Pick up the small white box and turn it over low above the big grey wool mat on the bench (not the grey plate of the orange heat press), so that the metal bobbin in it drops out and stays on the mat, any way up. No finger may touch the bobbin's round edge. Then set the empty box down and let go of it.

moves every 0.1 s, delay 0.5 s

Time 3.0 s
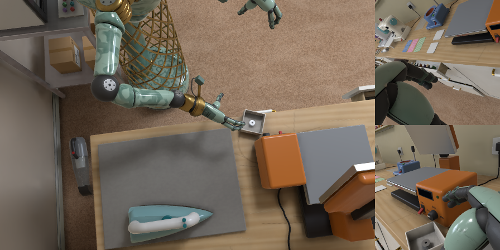C578 R537726309574557535548491413081t513479597i518600598m503601599e446675312 L548682364500600500408500540081t513510603i518411604m503411605e516632430

R505506503502519505500
R504505503501519505500
R503503503500519504500
R501502503501519504500
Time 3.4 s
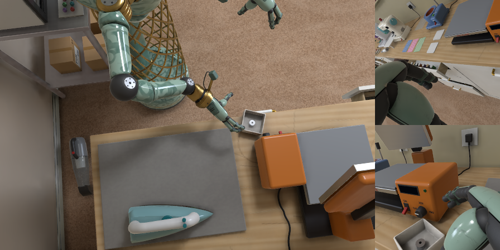C578 R541731309580558516522496403081t513479597i518600598m503601599e459676313 L548682364500600500408500540081t513510603i518411604m503411605e515632430

R501500503501518504500
R500499503501515503500
hold
hold
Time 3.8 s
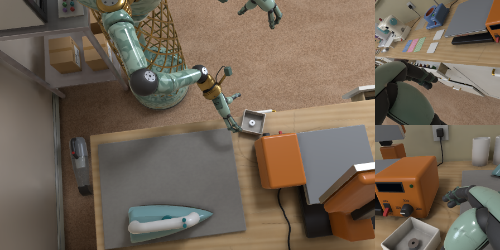C578 R544735309577564495494500400081t513479597i518600598m503601599e471676317 L548682364500600500408500540081t513510603i518411604m503411605e515632430

hold
hold
hold
R499499502
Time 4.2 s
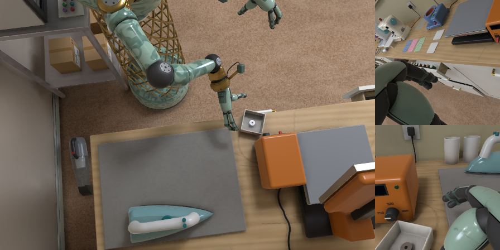C578 R544735309570568477468500405081t513479597i518600598m503601599e480677322 L548682364500600500408500540081t513510603i518411604m503411605e515632430

R499499503
hold
hold
hold
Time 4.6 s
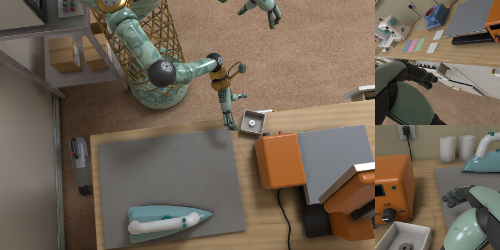C578 R544735309569568476467500406081t513479597i518600598m503601599e481677322 L548682364500600500408500540081t513510603i518411604m503411605e515632429

R501508499497501494500
R504517497495501487500
R506520498494501484500
R507520498494501484500
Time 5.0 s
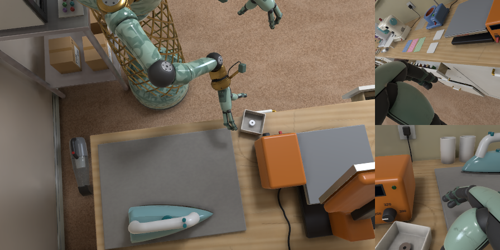C578 R544735309569568476467500406081t513479597i518600598m503601599e481677322 L548682364500600500408500540081t513510603i518411604m503411605e515632430

R507520499494501484500
R507519499494500485500
R508516500496500491500
R508513500t500502501i500498501m500498501
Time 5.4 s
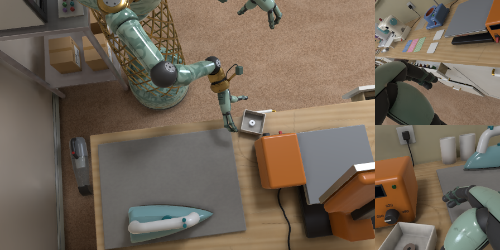C578 R546740308577558472466500406081t513479597i518600598m503601599e482681324 L548682364500600500408500540081t513510603i518411604m503411605e515632430

R507508500t500503501i500497501
R504504501t500502501i500498501
R501502501t500502501i500498501m500498500
Rt500506503i500497502m500497501
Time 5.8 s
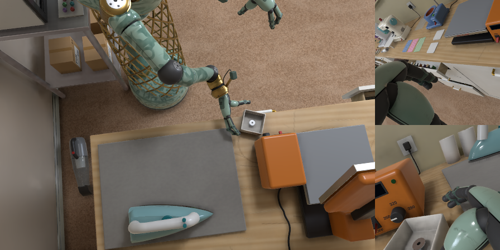C578 R550748306587537467465500406081t513479597i518600598m503601599e485693330 L548682364500600500408500540081t513510603i518411604m503411605e515632430

Rt500510504i500494503m500496501
Rt500499500i500499501m500498502
Rt500499500i500498502m500497503
Rt500498500i500498502m500497503
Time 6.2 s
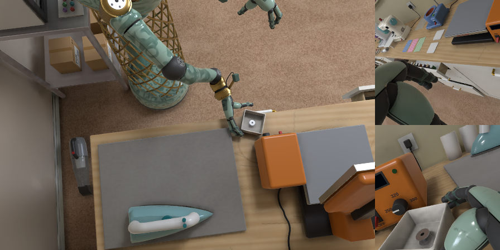C578 R553751306587536467465500406081t513481598i518598599m503599600e487698335 L548682364500600500408500540081t513510603i518411604m503411605e515632429

Rt500502501i500496503m500495503
Rt500504502i500495502m500494502
Rt500505502i500499500m500494501
Rt500504502m500495501
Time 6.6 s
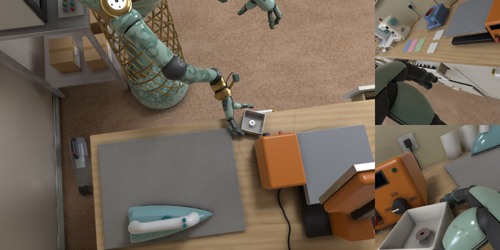C578 R553752306587536467465500406081t513486601i518594601m503596601e488698335 L548682364500600500408500540081t513510603i518411604m503411605e515632429

Rt500504501m500494500
Rt500503501m500494500
Rt500503501m500495500
Rm500499500
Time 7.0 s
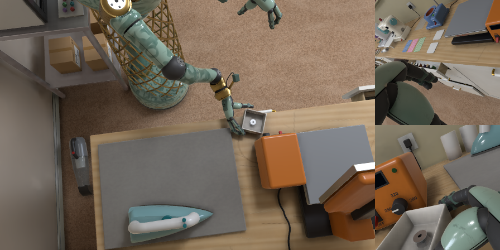C578 R553752306587536467465500406081t512487602i518591603m503590605e487698335 L548682364500600500408500540081t513510603i518411604m503411605e515632429

Rt500505502i500494503m500495501
Rt500510503i500491504m500493501
Rt500514503i500489504m500491500
R498498502
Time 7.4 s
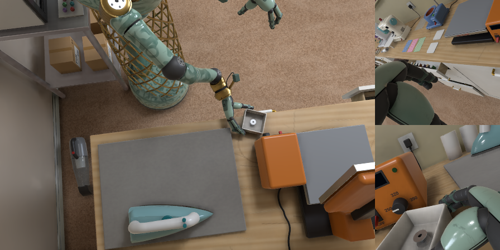C578 R553752306587536467465500406081t512491603i518592602m503584605e488698335 L548682364500600500408500540081t513510603i518411604m503411605e515632429

R495495504
R490490505
R485483505
R483479504e489487483
R489485503
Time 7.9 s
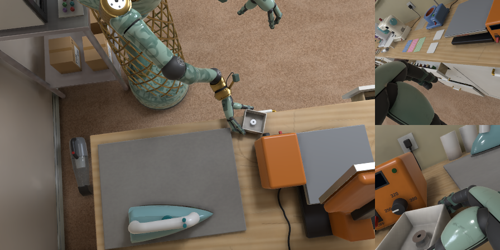C578 R553751306587536467465500406081t512492604i518590604m503582606e487698335 L548682364500600500408500540081t513510603i518411604m503411605e515632429

R496494502i499495501m501493500
hold
hold
hold
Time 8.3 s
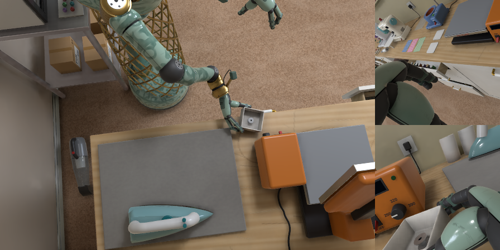C578 R550747307587536467465500406078t512494605i518587605m503582605e486694331 L548682364500600500408500540081t513510603i518411604m503411605e515632429

R481487494495500506500
R464475486490500512500
R462473481488500515500
R467476479488500515500
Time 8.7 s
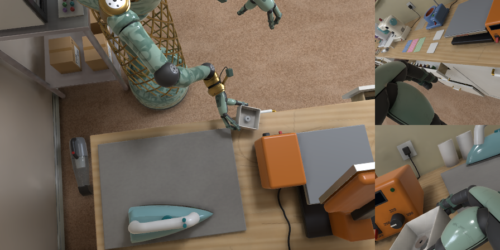C578 R547744308587536467465500406077t512494605i518587605m503581606e483692328 L548682364500600500408500540081t513510603i518411604m503411605e515632429

R473480478489501516500
R479483477489501516500
R482485476489501516500
R483488476489501516500t502511502i500497501m500493500
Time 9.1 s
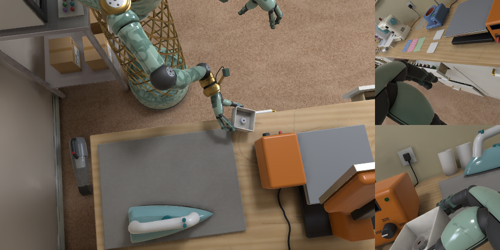C578 R540739305584541464465490407077t512494605i518586605m503581606e479687323 L549682364500600500408500540081t513510603i518411604m503411605e515632429

R485490476490501516500
R486492476490501516500
R486495478490501517500
R487497479490501517500
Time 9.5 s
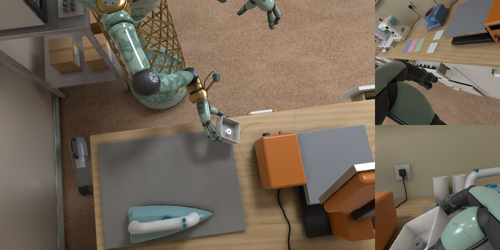C578 R527731294573553456470467410077t512494605i518586605m503581606e470678317 L548682364500600500408500540081t513510603i518411604m503411605e515632430

R488499481490500516500t499510502
R488500482490500516500e501503500
R488502484491501517500e501504500
R488503486491501517500e504503501
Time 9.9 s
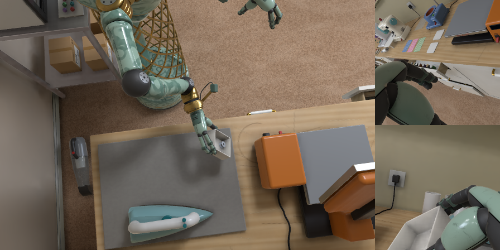C578 R520727282558562447481447417077t513495605i518587605m503581606e464673315 L548682364500600500408500540081t513510603i518411604m503411605e515632430

R489503488491500517500
R490504490491500517500
R491505492491500517500
R492505494492500517500
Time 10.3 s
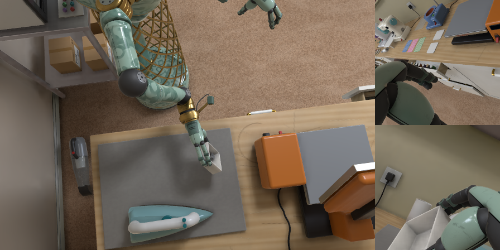C578 R515727272542565437496432427077t513495605i518587605m503582606e463672314 L548682364500600500408500540081t513510603i518411604m503411605e516632430

R494504496493500518500
R496503498493500518500
R499502501494500518500
R502502502496500519500
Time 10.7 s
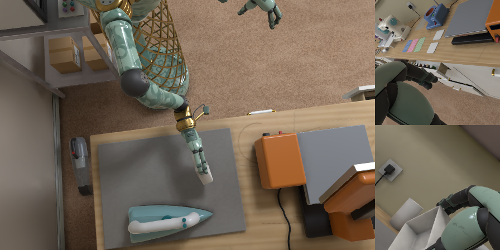C578 R510729266524565428514424437077t513495605i518587605m503582606e465672315 L548682364500600500408500540081t513510603i518411604m503411605e516632430

R503502503496499519500
R503502503496499518500
R503503503496500518500t498511502i500497501m501492500
R502504503496499519500
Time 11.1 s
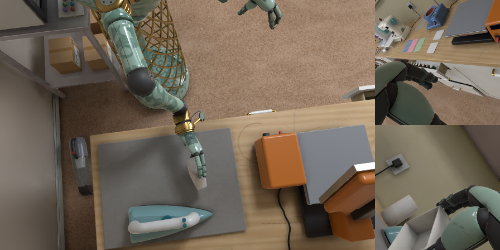C578 R507731263507560420535424446077t513495605i518587605m503582606e469674316 L548682364500600500408500540081t513510603i518411604m503411605e516632430

R502503502496499519500
R502502502496499518500
R502500503496499518500
R501498503496499519500
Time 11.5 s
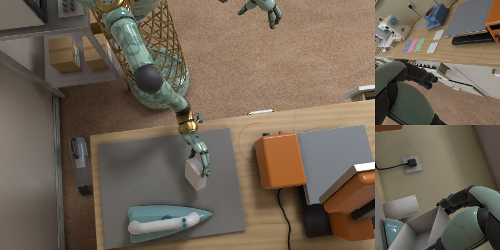C578 R508732263492555417556433451077t513495605i518587605m503582606e474673318 L548682364500600500408500540081t513510603i518411604m503411605e515632430

R500498503496499519500t501510502
R500498502496499517500
R500498502497499510500
hold
